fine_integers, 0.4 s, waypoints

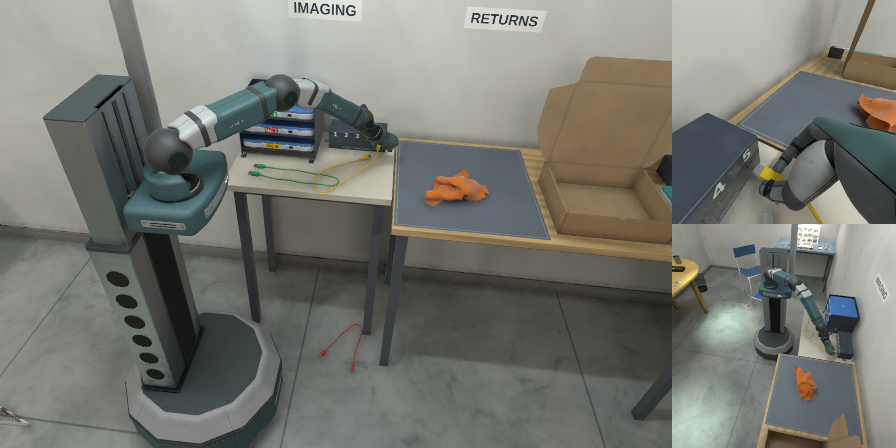R 595 587 839, -16 53 -83, 99 7 -15, 8, tips 20 18 123, 19 42 116, 6 40 64. Base. Camera 559 -955 1740, -6 77 -64, 99 10 2
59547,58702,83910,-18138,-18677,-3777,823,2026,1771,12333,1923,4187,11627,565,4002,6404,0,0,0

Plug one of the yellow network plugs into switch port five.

59724,59106,84000,-18011,-18844,-4052,0,2004,2821,12138,2024,3611,11299,564,4074,6429,-22,0,4
